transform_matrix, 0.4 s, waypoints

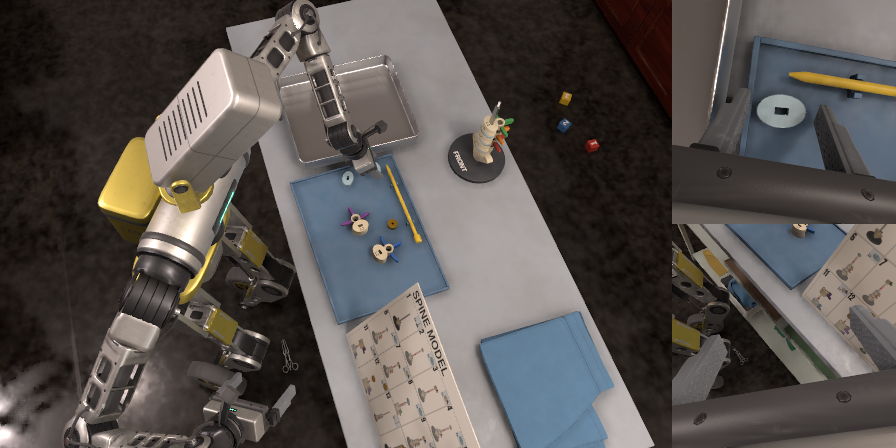R 283 -286 262, 18 78 -60, 95 3 32, 110. L 333 396 34, 39 25 -89, 54 -84 0, 58. Base. Camera 472 -455 1477, -12 41 -91, 95 30 1
right matrix: -0.264 0.947 0.181 0.283 0.629 0.027 0.777 -0.286 0.731 0.319 -0.603 0.262; gripper: 0.110
left matrix: 0.747 0.536 0.393 0.333 0.475 -0.844 0.248 0.396 0.465 0.002 -0.885 0.034; gripper: 0.058
base: 0.000 0.000 0.000

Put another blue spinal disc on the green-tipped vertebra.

left matrix: 0.748 0.535 0.393 0.339 0.473 -0.845 0.250 0.391 0.466 -0.002 -0.885 0.028
